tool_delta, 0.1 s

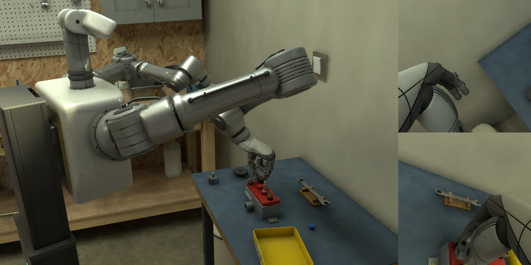R 180 609 1118, 0 100 0, 97 0 -25, 1, tips 17 38 134, 17 62 135, 7 49 67, -11 47 60. L 68 510 1416, 0 100 0, -96 0 -26, 67, tips 12 -9 134, 26 -92 136, 6 -93 136, -11 -44 71. Base. Camera 692, -1 37 93, 100 4 0

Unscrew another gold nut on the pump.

R500500501500501473499t500502499i500497499m500500500r500499500 L501499500500500500499t500500500i500500500m500500500r500500500 B500500500
